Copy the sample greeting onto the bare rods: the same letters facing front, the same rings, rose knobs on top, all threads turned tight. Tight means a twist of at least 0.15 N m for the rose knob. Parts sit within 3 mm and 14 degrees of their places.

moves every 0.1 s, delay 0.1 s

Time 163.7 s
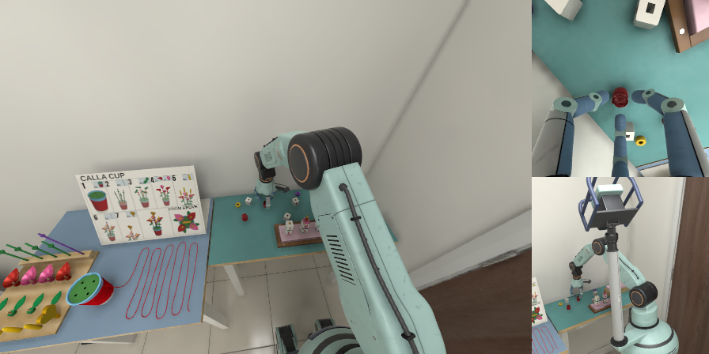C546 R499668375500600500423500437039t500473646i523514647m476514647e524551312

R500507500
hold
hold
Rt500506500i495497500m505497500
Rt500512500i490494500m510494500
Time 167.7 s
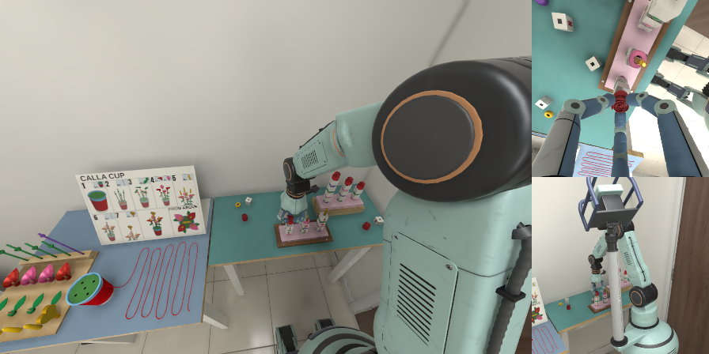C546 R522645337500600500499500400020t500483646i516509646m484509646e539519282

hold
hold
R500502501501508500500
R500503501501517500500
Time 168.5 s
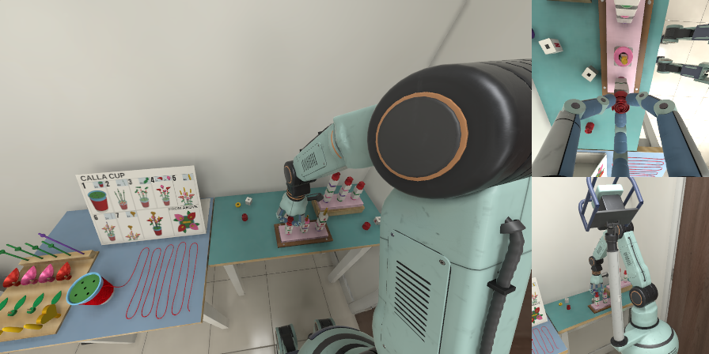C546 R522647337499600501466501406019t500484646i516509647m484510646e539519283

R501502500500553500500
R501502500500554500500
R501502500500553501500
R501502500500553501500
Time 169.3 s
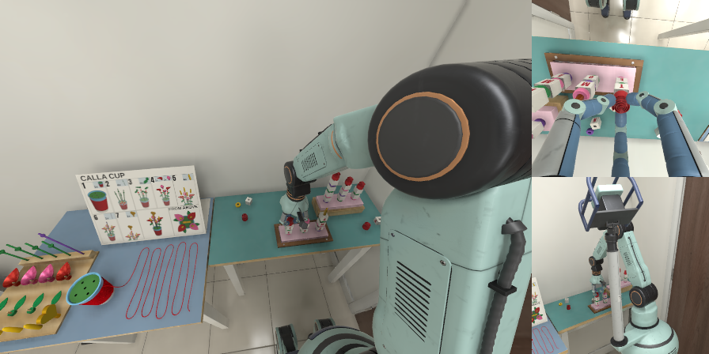C546 R523647337500600501409499541019t500484646i516509647m485510646e539519282

R501502499500554500500
R501502499500554500500
R501502500500553501500
R501502500500553501500
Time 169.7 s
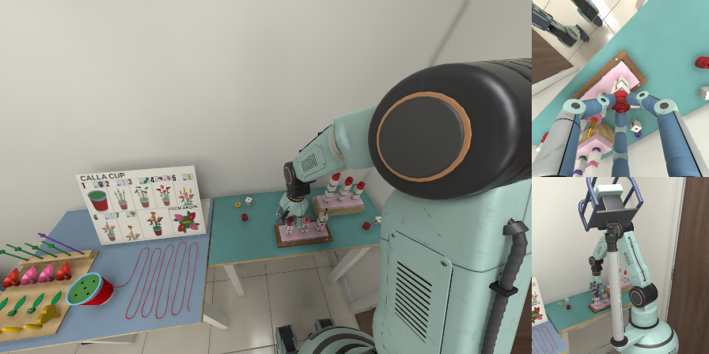C546 R523647337500600501465499594019t500484646i516509647m485510646e539519282

R500502499500553500500
R500502499499553500500i492499497m503495498
R500502500499553500500
R500502500500553500500
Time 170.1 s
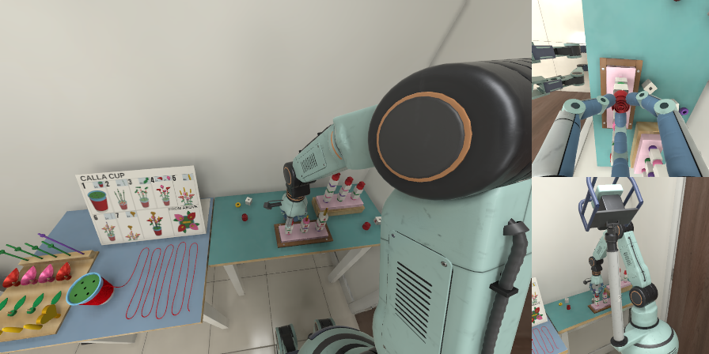C546 R522647337500600502533499594019t500483646i516509646m485509646e539519282

R500502500500553500500
R500502500500553500500
R500502500500554500500
R500502500500554501500
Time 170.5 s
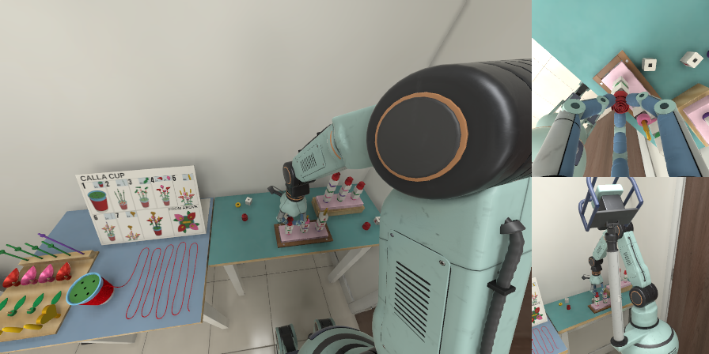C546 R522647337500600501594500535019t500483646i515509646m484509646e539519282

R500502500500554501500
R500502500500552500500
R500502500499549500500
R500502500499545500500
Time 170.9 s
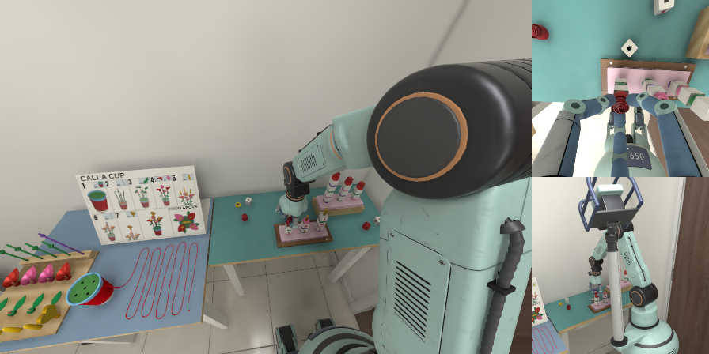C546 R522647337499600502590501457020t500483646i515510646m484509646e539519283

R500502500500534500500
R500502500500523500500i494496498m506496498
R500502500500512500500
hold
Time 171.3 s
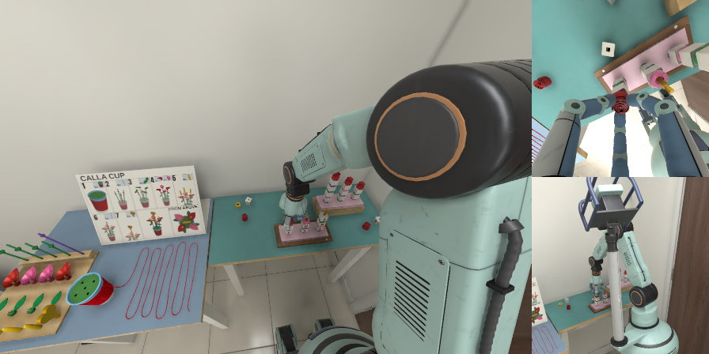C546 R522647337499600501557501418020t500484646i515510646m484509646e539519283

hold
R500502499499493500500t500503499i495498498m504497498
R500502498499483500500t500501500i498499500m501499500
R500502498499471499500t500499500i501500500m499501500
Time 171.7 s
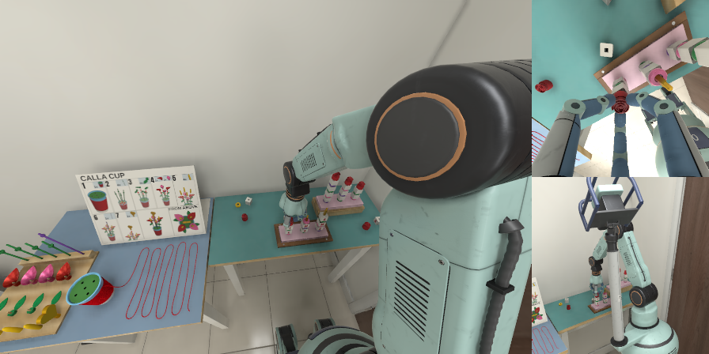C546 R522647337499600501558501419020t500483646i515509646m484509646e539519283

R500503498500460500500t500497500i503501500m497503500
R500502498500452500500t500496500i505502500m496504500
R500501499500448500500t500493499i506503499m495503500
R500501500500447500500t500494500i505503500
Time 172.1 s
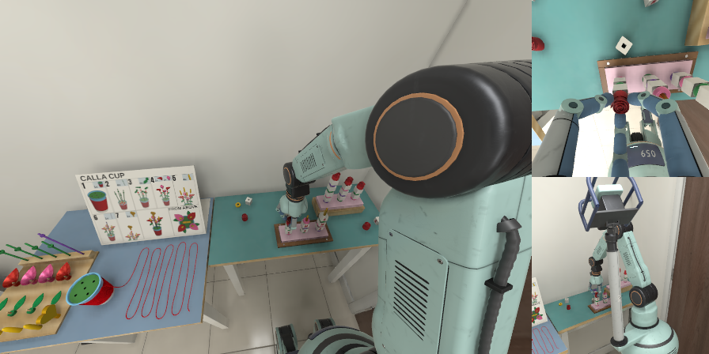C546 R522648337500600501593500462026t500480646i518511647m481511646e539519283

R501501500500447500500i503502500m498501500
R501501500499448500500i501500500
R501501500499448500500
R501501500500447500500
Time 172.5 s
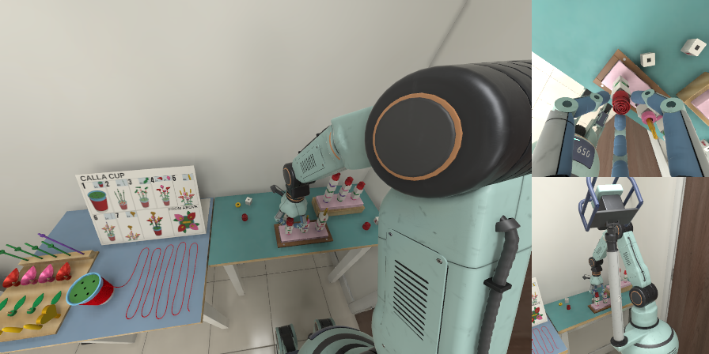C546 R522648336500600500592500539036t500474646i522513646m478512646e539520283

R501500500500447500500
R500500500500446500500
R500501501500447501500
R500501501500447500500
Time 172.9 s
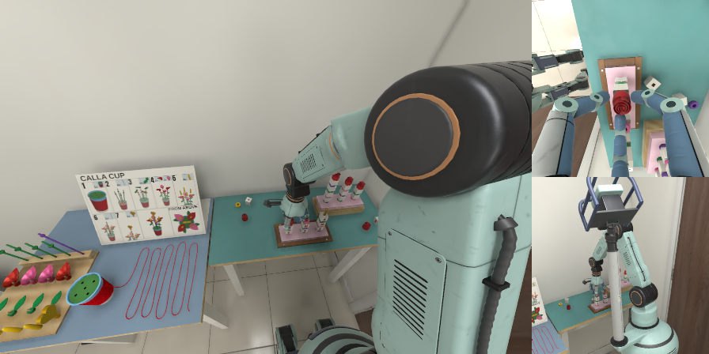C546 R523648337500600501536499593036t500474646i523513646m478512646e539520283

R501501501500447500500
R500501500500446500500
R500501501500447500500
R500501501500448500500
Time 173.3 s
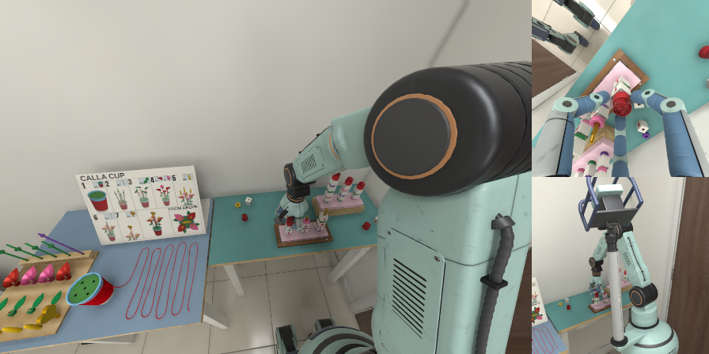C546 R523649337500600501457499590036t500474646i523513646m478512646e539520284

R500501501499447500500
R499500500500447500500
R499500500500447500500
R499501500500447500500
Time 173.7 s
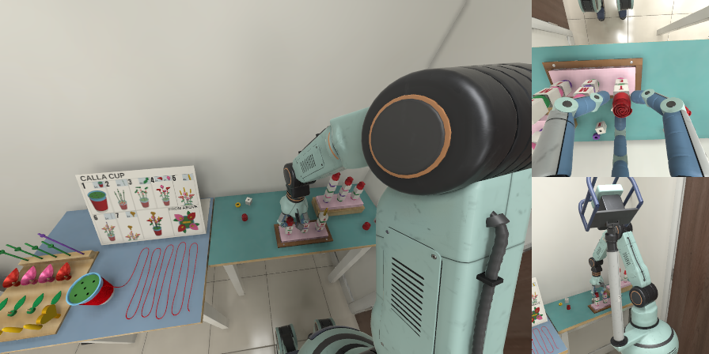C546 R523649337500600500406500533036t500474646i523513646m478512646e539520284

R499501500500447500500
R500501500500446500500
R500501500500447500500
R499501500500447500500
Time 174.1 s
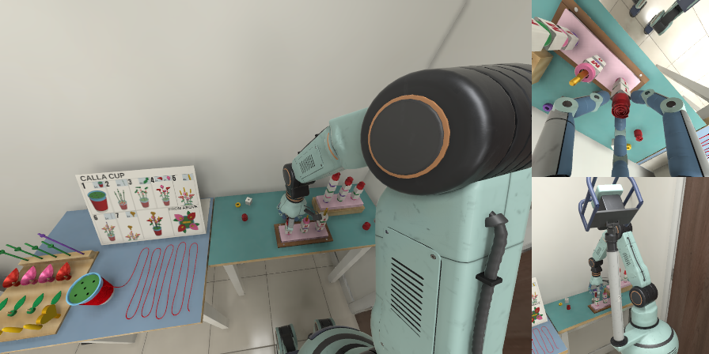C546 R522650337500600500407500464036t500474646i523513646m478512646e538520284

R499500500500448500500
R499500500500451500500
R500501500500454500500m501500500
R500501499500466500500t500504499i495498498m505497498
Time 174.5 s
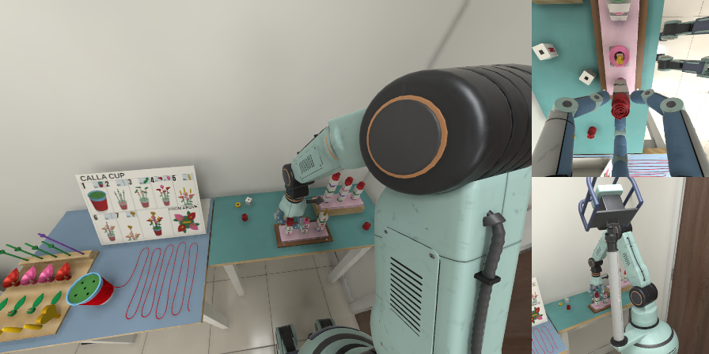C546 R522650337500600500468500405036t500474646i523513646m478512646e538520285

R500500499500478500500t500504500i496498500m504498500
R500500500500489500500t500511500i491495500m509495500
Rt500510501i492495501m508495501
Rt500499500i500500499m500500499
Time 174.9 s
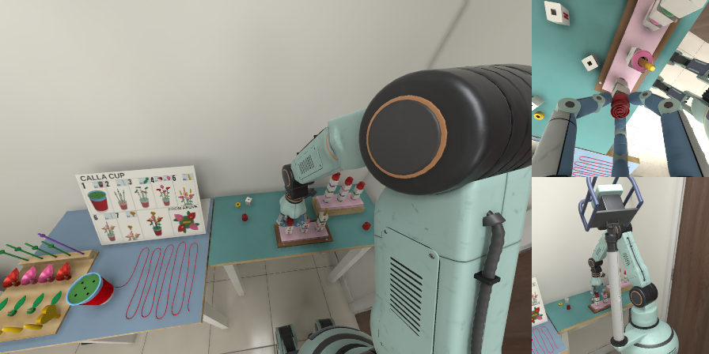C546 R522650337500600500505500400026t500479646i519511646m482510646e538520285

Rt500501497i496498496m504498496
Rt500505495i492495494m508495494
R500500500500501500500i491495495m509495495
R500499500500507500500
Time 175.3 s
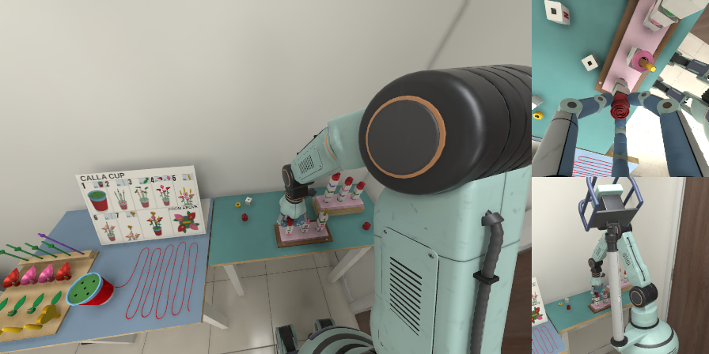C546 R522650337500600500505500400024t500480646i517510645m483510645e538521285

R500499500500516500500i492496497
R500499500500529500500
R500499501500541500500m507495497
R501499501500548500500
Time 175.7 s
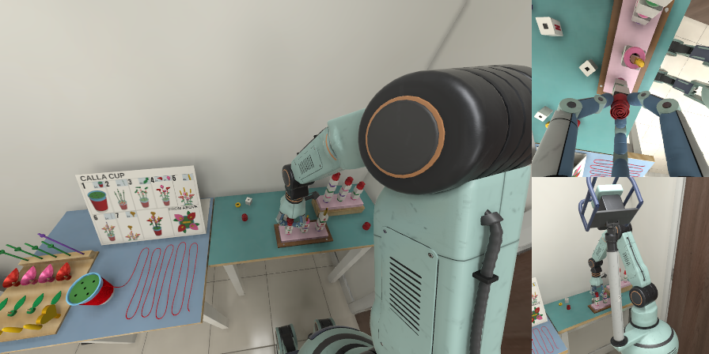C546 R522650337500600500480500402023t500480645i517510645m484509645e538521285

R501500500500552500500
R501500500500553500500
R501499500500553500500
R501499500500553499500
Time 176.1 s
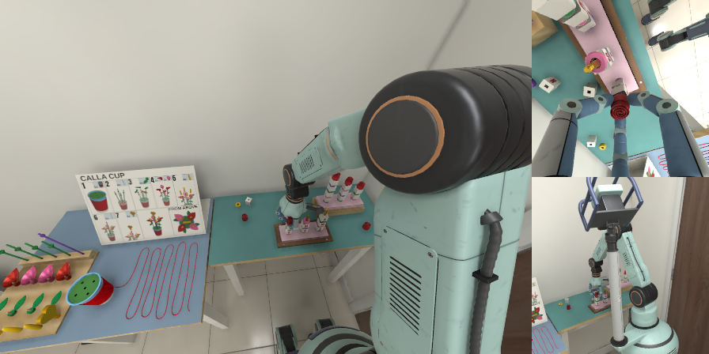C546 R522650337500600500425500434023t500480645i517510645m484509645e538521285

R501500500500554499500
R501500500500553500500
R501500500500553500500
R501499499500553500500
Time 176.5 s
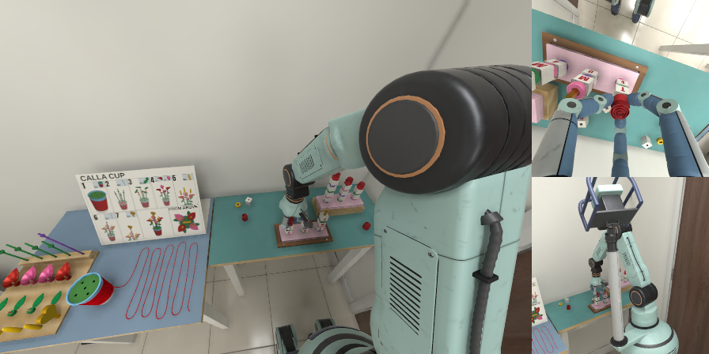C546 R522650337500600500400500508023t500480645i517510645m484510645e538521285

R501499499500553500500
R501500499500554500500
R501500499500553500500
R501500499500554499500
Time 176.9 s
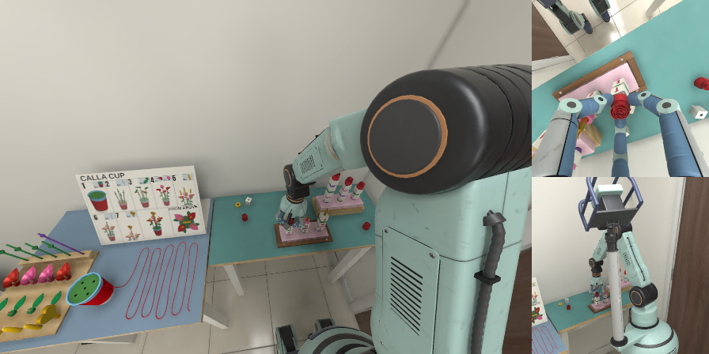C546 R523650337500600500444499583023t500480645i517510646m484510645e538520285

R501499499500554500500
R500500499500552500500
R500500499500553500500
R500499499500553500500
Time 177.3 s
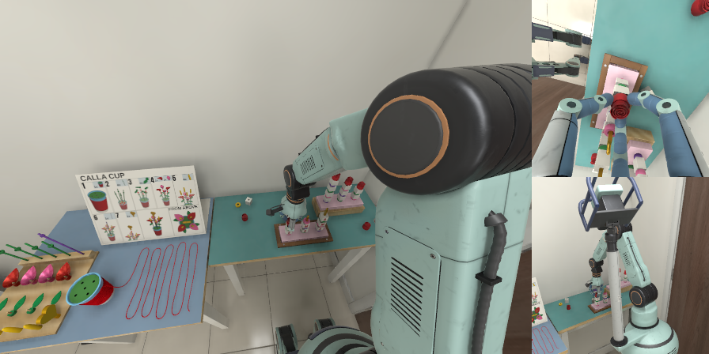C546 R523650337500600501521500598023t500480645i517510646m484509645e538520285

R500499499500554500500
R499499499500554500500
R499499500500553500500
R499499500500553500500
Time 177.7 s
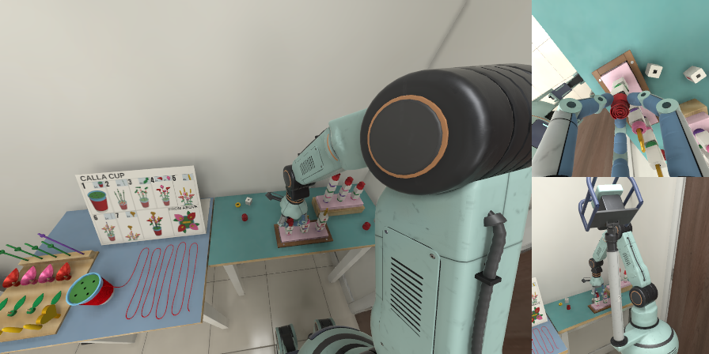C546 R522650336500600500585500553023t500480645i517510646m484509645e538520284

R499500500500553500500
R499500500500553500500
R499499501500553500500
R499499501500550500500
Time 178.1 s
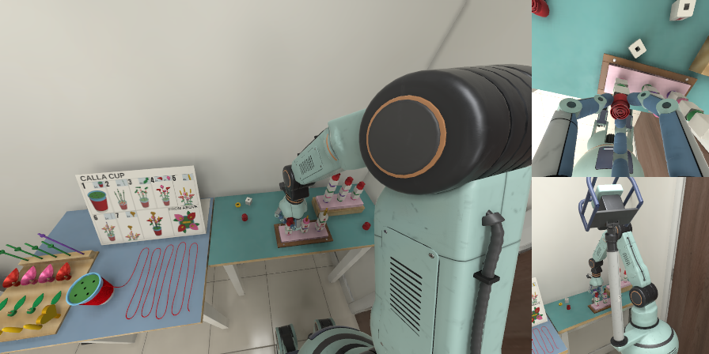C546 R522651336500600500597500476023t500480645i517510646m484509645e538521285

R500499500500545500500
R500499500500534499500
R500499500500522499500
R500500500500511500500
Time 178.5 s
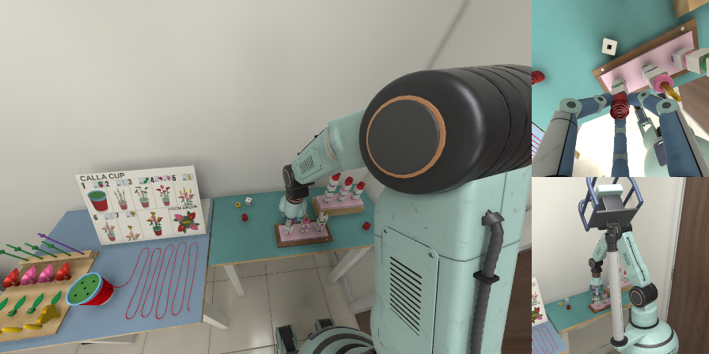C546 R522650337500600500562500422023t500480645i517510646m484509645e538521285

hold
R500499500
hold
hold
hold
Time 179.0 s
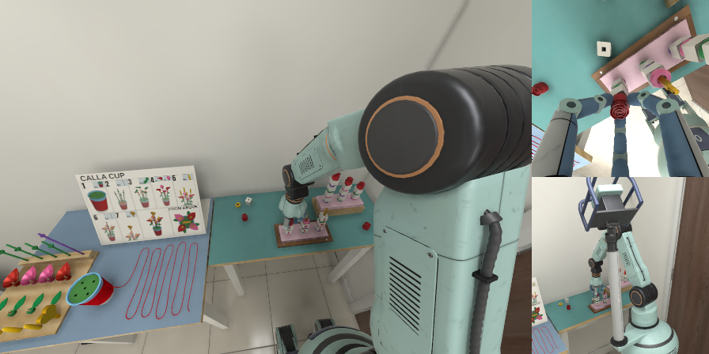C546 R522650337500600500554500416023t500480645i517510646m484509645e538521285

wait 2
R500498500
hold
Rt500505498i492495495m507495496
hold
R500499499501496500500t500503499i496498498m504497498
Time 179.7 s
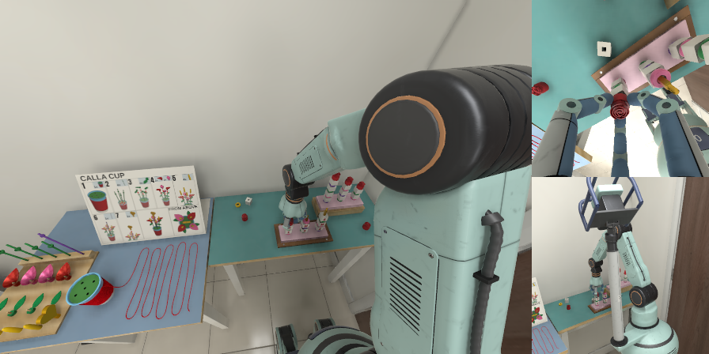C546 R522650337500600500554500416023t500480645i517509645m484509645e538521285

R500499499501489500500t500501500i500500501m500501500
R500499499501478500500t500498500i502501501m498502500
R500499499500465500500t500497500i503501500m498502500
R500500499500455500500
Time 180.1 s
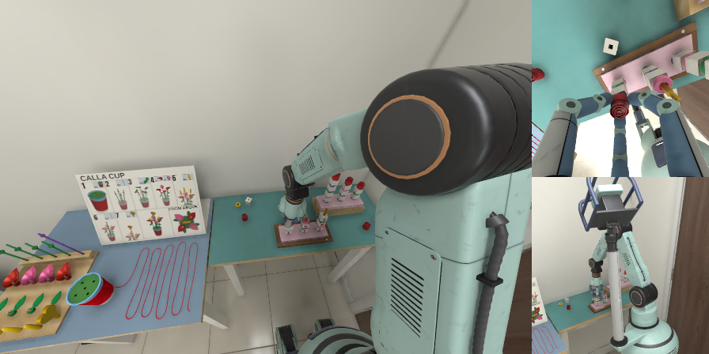C546 R522650337500600501568501427026t500479646i518511646m482510646e538520284

R501500500500450500500
R501500500500447500500i501501500m498502500
R501500500500447500500t500499501i502501501m497502501
R501500500500447500500t500498501i502501501
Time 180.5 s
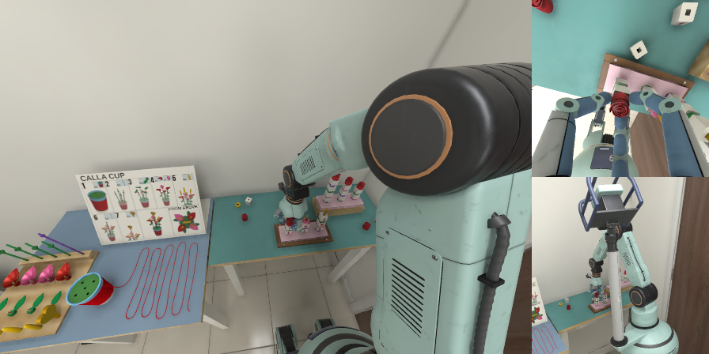C546 R522650336500600501600500501031t500476646i520511646m480511646e538520284

R501500500500447499500
R501500500500447499500i501501500
R500500500500448500500
R500499500500447500500
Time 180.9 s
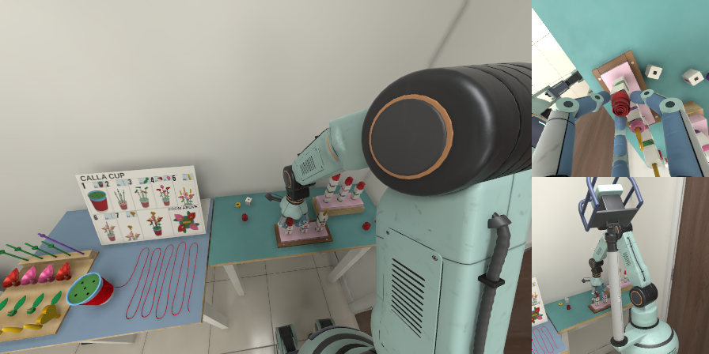C546 R523650336500600501569499572034t500475647i522512646m479512646e538520284

R501499501500447500500
R501500501499447500500
R500500501500447499500
R500500501500447500500
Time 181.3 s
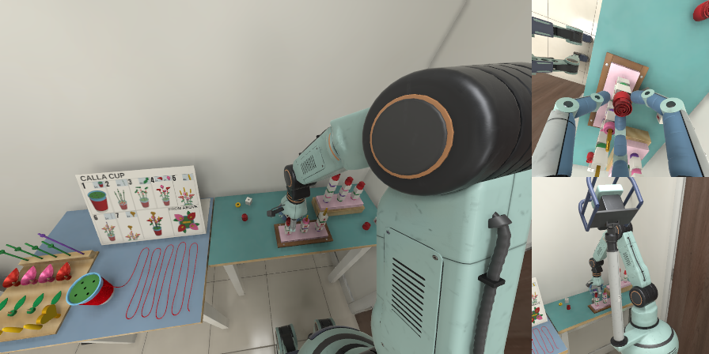C546 R523650337500600501496499600035t500475647i522513646m479512646e539520284

R500500500500447500500
R500500500500447500500
R499500501500447499500
R499500501500448499500
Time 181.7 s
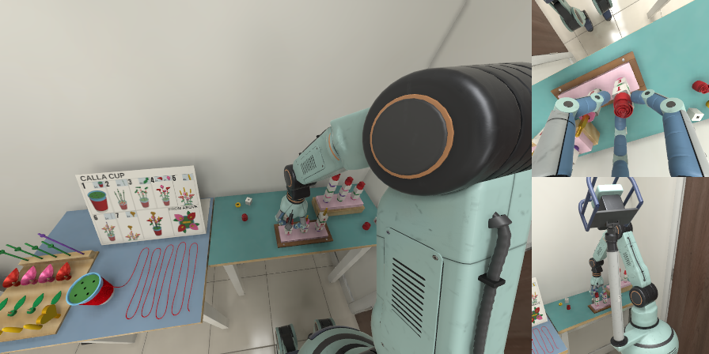C546 R523650337499600501432499574035t500475647i522513646m479512646e539520284

R500500500500446500500
R500500500500447500500
R499500500500447500500
R499500500500448499500
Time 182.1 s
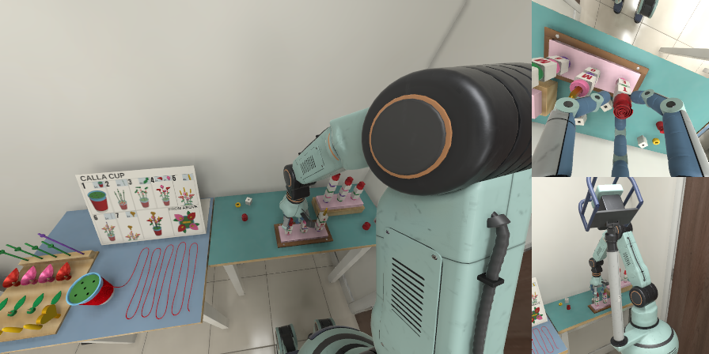C546 R523650337500600501400500494035t500475647i522513646m479512646e538520284

R499500500500446499500
R499500500500447500500
R500500500500447500500
R500500500500448500500
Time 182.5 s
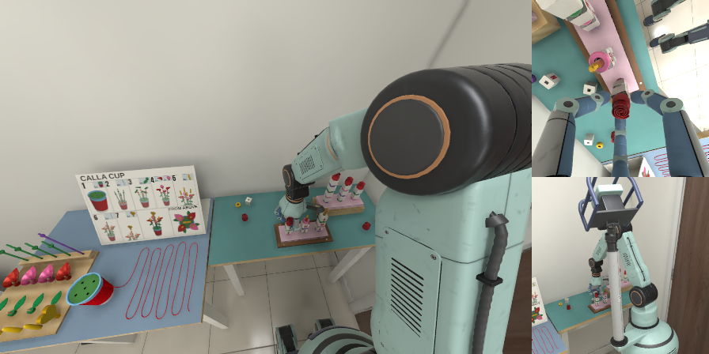C546 R522650337500600501435501424035t500475647i522513646m479512646e538520284

R499499499500451500500
R499499499500460500500t500503499i498499499m503498499
R500500500500472500500t500506498i493496497m507496497
R500500500500483500500t500510500i492495500m509495500
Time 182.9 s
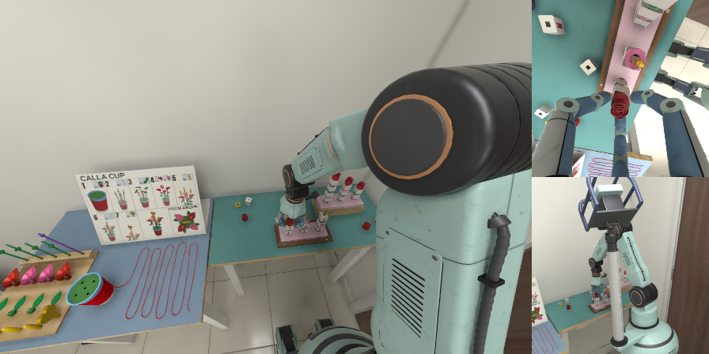C546 R522650337500600501495501400032t500476646i521512646m480512646e538520284

R500500500t500510501i492495501m508495501
Rt500498500i502501501m499500500
R500501500500500500500t500501497i498499497m504498496
Rt500505496i493496495m508495494
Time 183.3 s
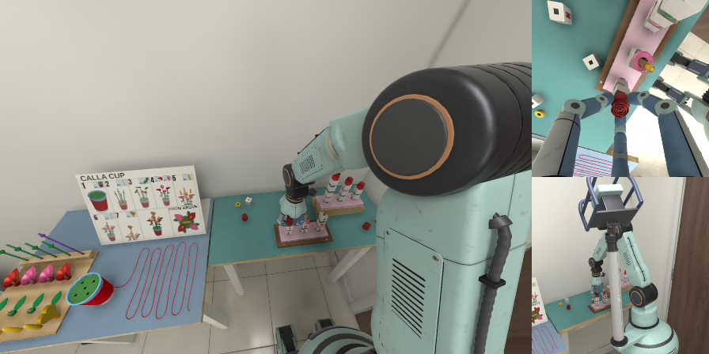C546 R522649337500600501505501400026t500479647i518510647m482510647e538520284

Rt500505497m508496496
R501500500500504500500t500503499i496498498m505497498
R501500500500512500500
R500500500500523500500
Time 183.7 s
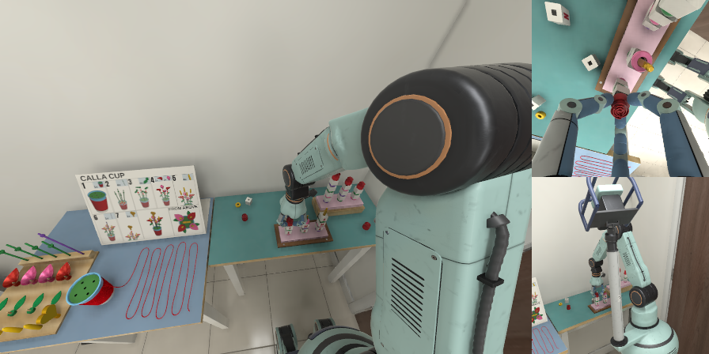C546 R522650337500600501501501400024t500480646i517510645m483510646e538520284

R500500501500535500500
R501500501500545500500
R501500501500550500500i495498498m506496497
R501500500500552500500t500504498i494497497
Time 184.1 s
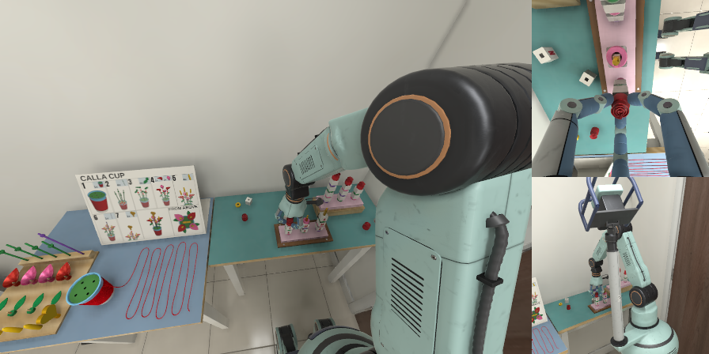C546 R522650337500600501448501415024t500480646i518510645m483510646e538520284

R501500500500553500500t500505498i492497497m508495496
R501500500500554500500
R501500500500553500500
R501500500500554500500i492496497
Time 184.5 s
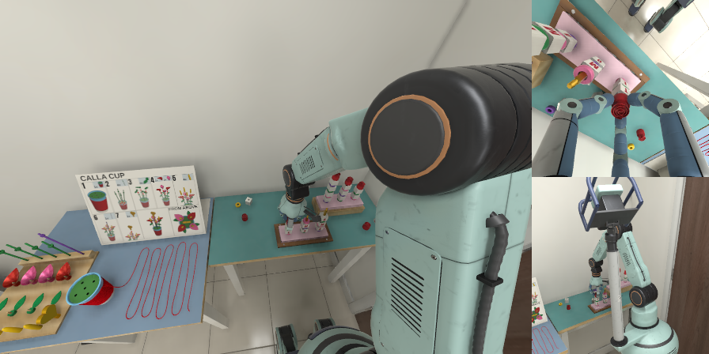C546 R522650337500600501402500478024t500481645i517510645m483510645e538520284

R501500500500553500500m508494496
R501500500500553501500
R501500499500554501500
R501500499500554500500i492496496
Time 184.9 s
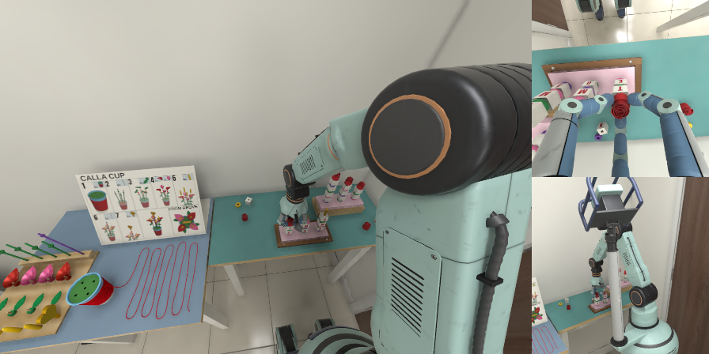C546 R523650337500600501416499555024t500481645i517510645m483510645e538520284

R501500499500553500500
R501500499500554500500
R501500499500553500500
R501500499500553500500i491496496
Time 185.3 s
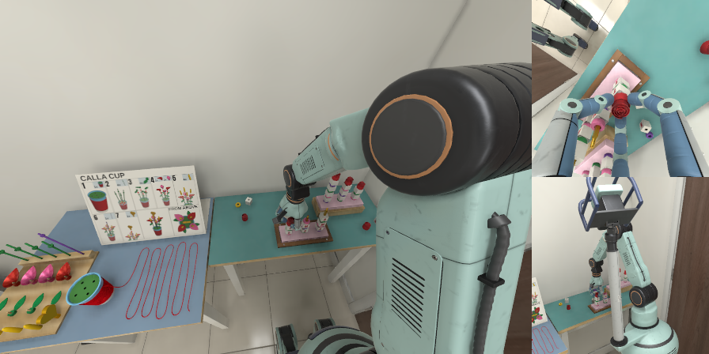C546 R523650337500600501482499598023t500481645i518510645m484510645e539520284

R501500499500553500500m507495496
R500500499500554500500i490497496
R500500499500552501500
R500500499500552501500
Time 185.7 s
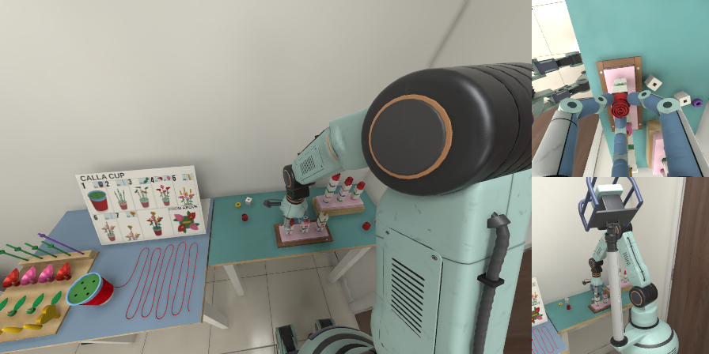C546 R523650336500600501557499582023t500481645i518510645m484510645e538520284

R500500499500553500500
R500500500500554500500
R499500500500554500500
R499500500500553500500
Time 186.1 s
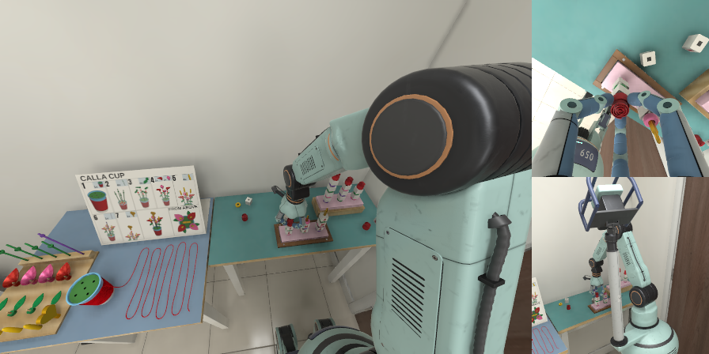C546 R522650336500600501599500516023t500480645i518510645m484510645e538520284

R499500500500552500500
R499500500500552500500
R500500500500550500500
R500500500500540500500
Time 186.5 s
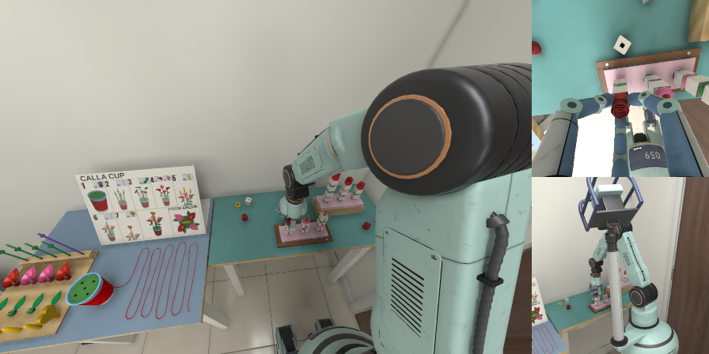C546 R522650336500600501582501442023t500481645i517510645m483510645e538520284

R499500500500528500500
R499500500500517500500t500504498i493498497m506497497
Rt500503499i494499498m505497498
Rt500502499m504497498
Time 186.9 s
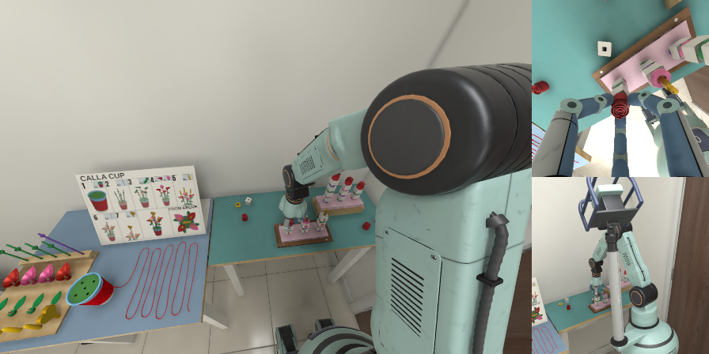C546 R522650337500600501555501417023t500481645i517510645m483510645e538520284

hold
hold
R500500500500492500500t500501500i497499499m502499499
R500500500500483499500t500501500i500499500m501500500
R500500500500471499500t500498500i502501500m498501500
